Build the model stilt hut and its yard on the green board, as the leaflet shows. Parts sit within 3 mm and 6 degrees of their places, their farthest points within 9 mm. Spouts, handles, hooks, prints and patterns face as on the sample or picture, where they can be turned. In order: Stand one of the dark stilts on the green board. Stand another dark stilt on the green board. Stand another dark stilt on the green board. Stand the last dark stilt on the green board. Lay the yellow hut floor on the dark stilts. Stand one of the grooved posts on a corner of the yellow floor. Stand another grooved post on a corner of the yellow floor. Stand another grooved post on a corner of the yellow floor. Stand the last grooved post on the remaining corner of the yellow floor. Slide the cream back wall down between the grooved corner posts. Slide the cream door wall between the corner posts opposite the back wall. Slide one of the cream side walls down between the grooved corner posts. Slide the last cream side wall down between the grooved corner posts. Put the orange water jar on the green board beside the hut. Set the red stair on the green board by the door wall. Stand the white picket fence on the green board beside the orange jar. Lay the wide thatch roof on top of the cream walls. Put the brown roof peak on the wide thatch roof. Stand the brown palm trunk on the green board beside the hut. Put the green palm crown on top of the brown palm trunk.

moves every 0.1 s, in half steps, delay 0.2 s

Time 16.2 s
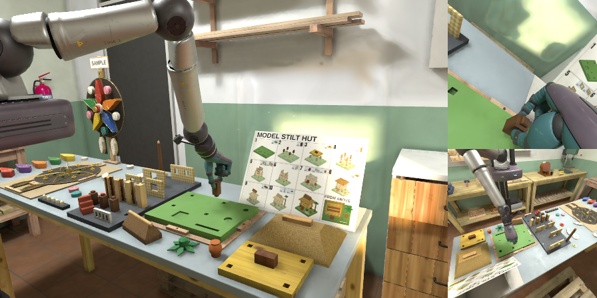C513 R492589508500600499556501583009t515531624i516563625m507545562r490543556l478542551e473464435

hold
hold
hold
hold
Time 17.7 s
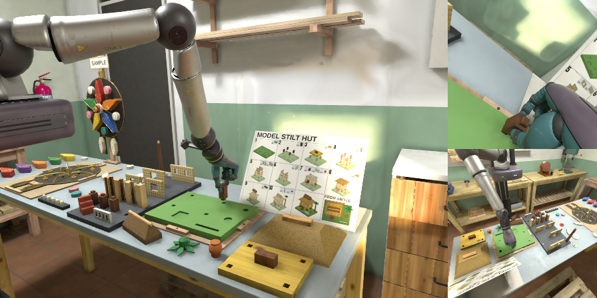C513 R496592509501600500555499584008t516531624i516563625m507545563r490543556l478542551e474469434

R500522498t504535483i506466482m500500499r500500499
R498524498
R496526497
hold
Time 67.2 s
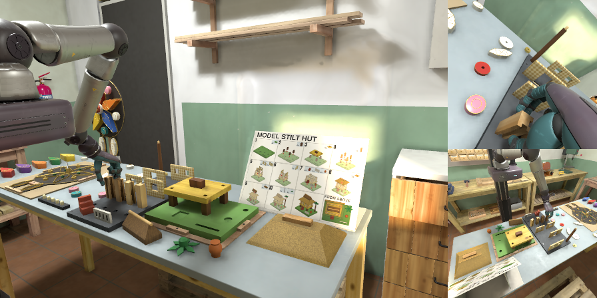C513 R384591538500600499555500583035t515522624i524572625m507571625r490540566l479539560e417467493

Rt500503500i500496500m500495500
Rt500503500i500496500m500495500
Rt500504500i500496500m500495500
Ri500496500m500495500
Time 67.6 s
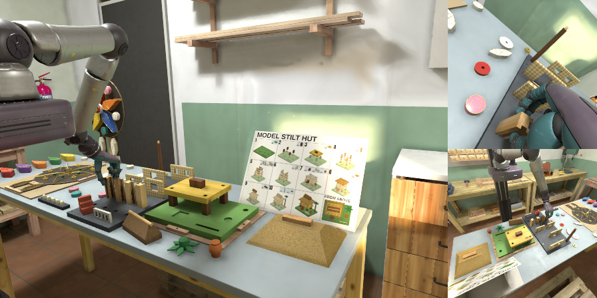C513 R384591538500600499555500583025t515525624i524566625m507564625r490540566l479539560e417467493

Rt499499500i500495500m499500500
Ri500498500
Rt500507498i499499499m500496498l500500499
Rt501514497i499498499m500493498r500500497l501500498
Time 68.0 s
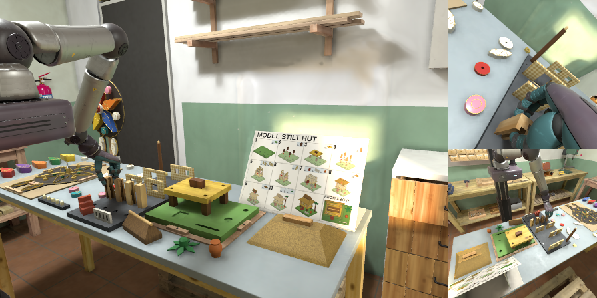C513 R384591538500600499555500583021t515526625i524563625m507562626r490540566l479539560e417467493

Rt502517496i499495498m500492497l501500497
R500498498i499494498r500500497
R500484498t501513496i499493498m499491496r500500497l501500497
R500466498500502500500
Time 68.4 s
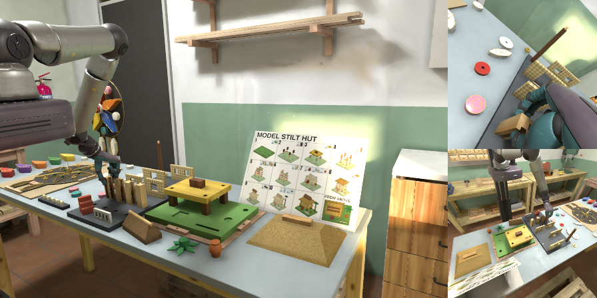C513 R384591538500600499555500583019t515528624i524563625m507562626r490540564l479539558e417467493

R502438498500512500500t501513497r500500497l500500498
R505414497500522500500i499494498m500492497r500500497l500500498e512440484
R513390496500532500500e514422476
R523378493500540500500r499501498l500501498
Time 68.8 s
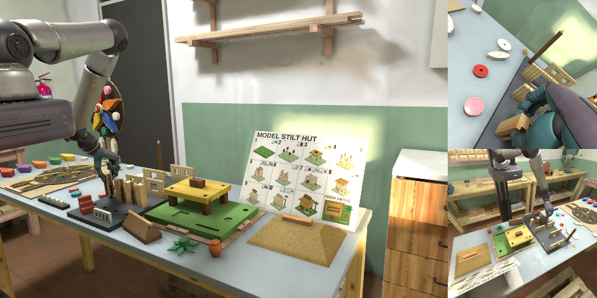C513 R384586538500600499556500583018t516528624i524562625m506561625r491540560l479539555e418463493

R542376488500542500500
R561386480500544500500
R591414472500544500500t501514496r500501498l500501499
R614446468500544500500
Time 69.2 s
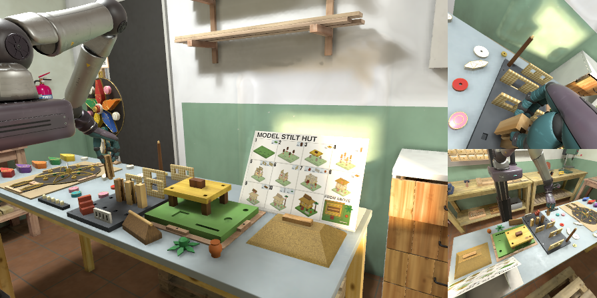C513 R387567537500600500572500569018t516528624i523562625m506561625r490541558l479540553e420449488

R628476464500544500500e561472452
R635494463500544500500r500502499l500501499
R635502463500544500500
R635504463500544500500
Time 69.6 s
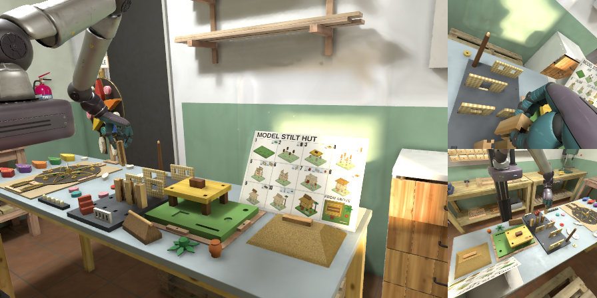C513 R404555533500600500588500548018t516528624i523562625m506561625r490542556l478541552e428439479

R637504463500544500500
R637504461498544500500
R637504461500544500500
R635506461500544500500e550506459
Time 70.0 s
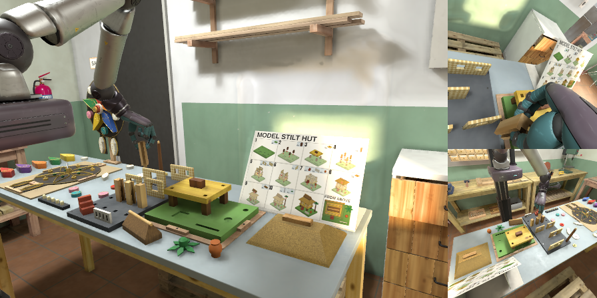C513 R430555526499600500598501521018t516528624i523562625m506561625r490543556l478542551e440437470

R635504463500544500500e548510460
R635506463500544500500e546514462
R635504463500544498500e542516463
R635504463500542498500
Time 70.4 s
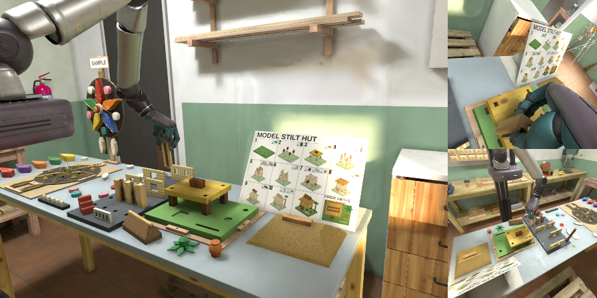C513 R450556521499600500600501499018t516528624i523562625m506561625r490543556l478542551e446438465

R635504461500542498500
R635510461500544500500
R628524464500544500500
R618540466500542500500
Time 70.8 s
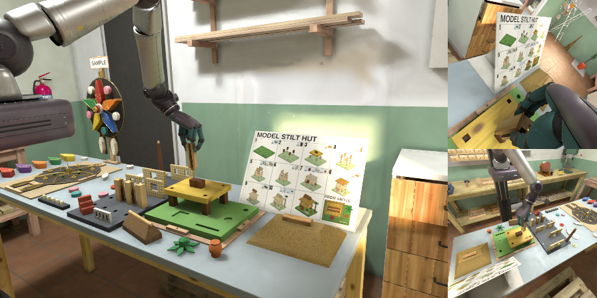C513 R473556515500600500597500474018t516528624i523562625m506561625r490543556l478542551e453441459

R586554476500536500500i500495499
R553556483500526498500
R521542493500516498500
hold
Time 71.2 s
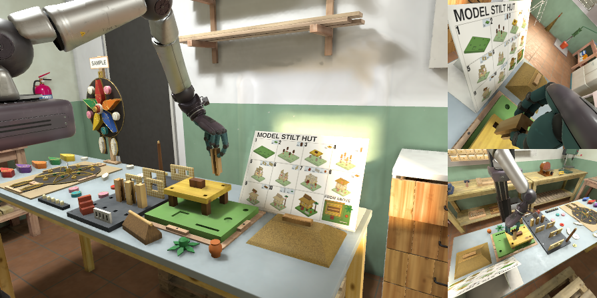C513 R493562509499600500587501451018t516528624i524562625m507561625r490543556l478542551e459450457

hold
hold
R498504498502496502500
R501506496501494504500
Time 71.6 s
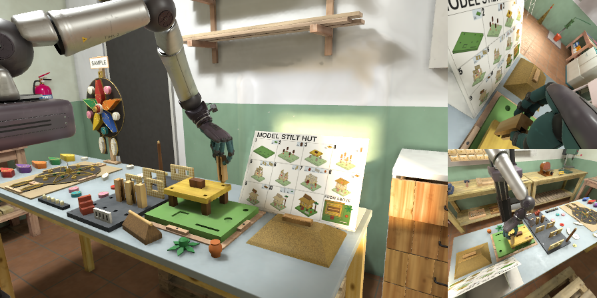C513 R496567509500600500583500445018t516528624i524562625m507561626r490543556l478542551e460455459

R503508496503492507500
R503508496503492505500
hold
R501504496
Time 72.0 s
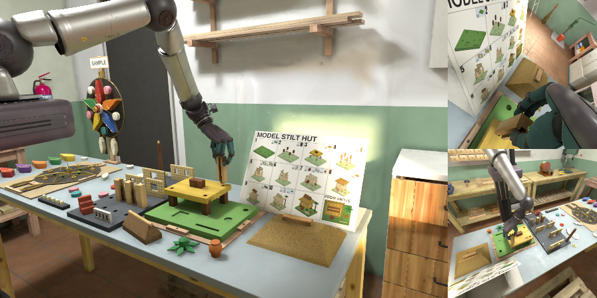C513 R496568509497600502585503448018t516528624i524562625m507561626r490543556l478542551e461455457

R500508498500500502500
R498516498
R498522498
R498522498
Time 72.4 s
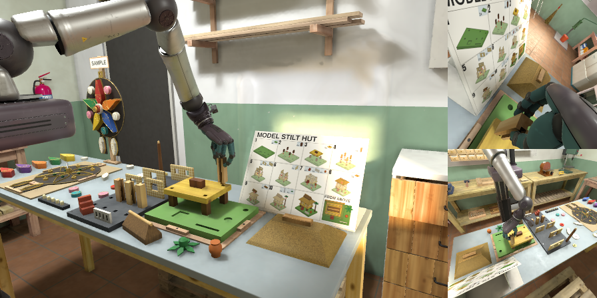C513 R497569508496600502586504449018t516528624i524562625m507561626r490543556l478542551e461455457

R500516498
R498512498
hold
hold
